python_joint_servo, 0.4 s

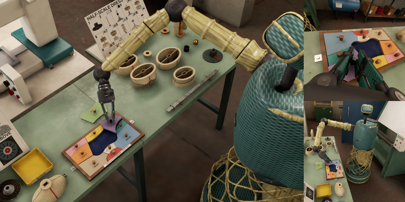R joints 110 26 44 82 -2 -58 73, 795 -15 822, -30 72 -62, 92 39 1, 13. Torso joints 520. Camera 385 977 2176, 13 -64 -76, -99 -17 -2
arm.servo_j([1.917, 0.461, 0.771, 1.437, -0.040, -1.006, 1.270])
arm.gripper.move(0.013)
torso.move(0.520)

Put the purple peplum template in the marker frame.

arm.servo_j([1.909, 0.457, 0.766, 1.433, -0.039, -1.004, 1.270])
arm.gripper.move(0.000)
